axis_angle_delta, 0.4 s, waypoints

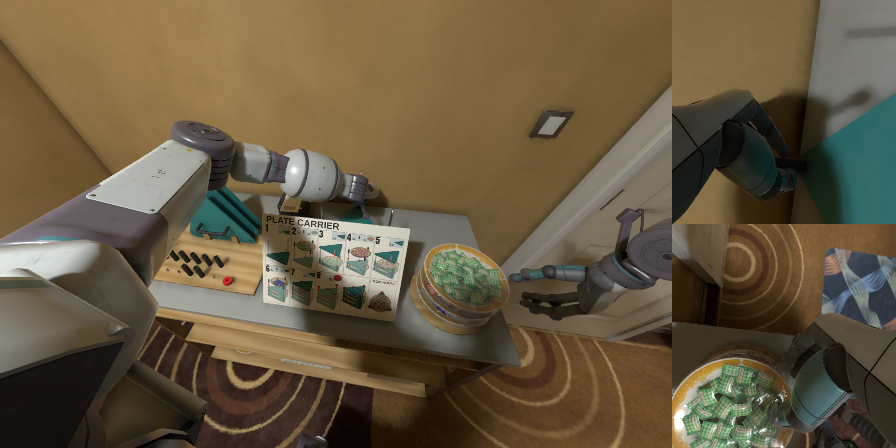R 540 -296 208, 16 69 -71, -15 -69 -71, 48, tips 22 24 153, 30 92 155, 6 93 154. L 871 219 62, 33 43 -84, -85 53 -6, 9, tips 22 -37 153, 24 -78 155, 9 -55 83. Base. Head 22 46. Camera 120 30 708, 65 26 -72, 37 -93 0

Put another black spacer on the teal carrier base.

right gripper: 4.8; thumb: 0.0 0.0 0.0; index: 0.0 0.0 0.0; middle: 0.0 0.0 0.0
left position: 0.0 0.0 0.0; gripper: 1.5; thumb: -0.1 0.4 0.1; index: 0.2 -0.4 0.0; middle: 0.0 0.0 0.0
base: 0.0 0.0 0.0
